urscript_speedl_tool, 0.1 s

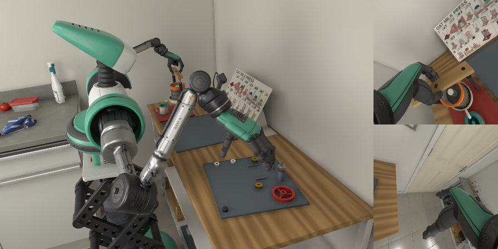R 112 421 642, -1 100 0, 91 0 -40, 96, tips 15 -12 123, 21 106 124, 4 106 125, -13 107 122, -28 104 102. L -110 544 1837, 3 100 2, -96 3 -27, 26, tips 15 -26 124, 24 -67 125, 7 -67 124, -10 -43 56, -22 -42 51. Base. Camera 816, -4 44 90, 100 8 0

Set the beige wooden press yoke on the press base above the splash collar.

speedl(in_tool([0.000, 0.000, 0.000, 0.00, 0.00, 0.00]), a=5) # right
rq_move(0) # right
set_thumb([0.000, 0.000, 0.000]) # right
set_index([0.000, 0.000, 0.000]) # right
set_middle([0.000, 0.000, 0.000]) # right
set_ring([0.000, 0.000, 0.000]) # right
set_little([0.000, 0.000, 0.000]) # right
speedl(in_tool([0.003, 0.002, 0.020, 0.00, 0.00, 0.00]), a=5) # left
rq_move(224) # left
set_thumb([0.000, 0.000, 0.000]) # left
set_index([0.000, 0.000, 0.000]) # left
set_middle([0.000, 0.000, 0.000]) # left
set_ring([0.000, 0.000, 0.000]) # left
set_little([0.000, 0.000, 0.000]) # left
set_base([0.000, 0.000, 0.00])
